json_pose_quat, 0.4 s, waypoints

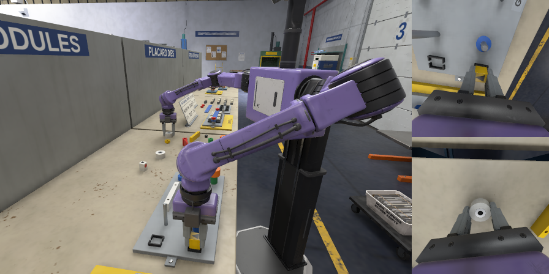R 473 -453 883, 1 0 -100, -97 24 -1, 44. L 526 371 899, 1 0 -100, -90 44 -1, 25. Base. Camera 625 744 1307, -29 -89 -35, -95 30 2
{"right": {"position": [0.473, -0.453, 0.883], "rotation": [0.003, -0.616, 0.788, -0.001], "gripper": 0.044}, "left": {"position": [0.526, 0.371, 0.899], "rotation": [0.003, -0.531, 0.847, -0.002], "gripper": 0.025}, "base": [0.000, 0.000, 0.000]}

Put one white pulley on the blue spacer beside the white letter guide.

{"right": {"position": [0.475, -0.453, 0.879], "rotation": [0.000, -0.616, 0.788, -0.001], "gripper": 0.034}, "left": {"position": [0.526, 0.371, 0.895], "rotation": [0.002, -0.531, 0.848, -0.003], "gripper": 0.015}}
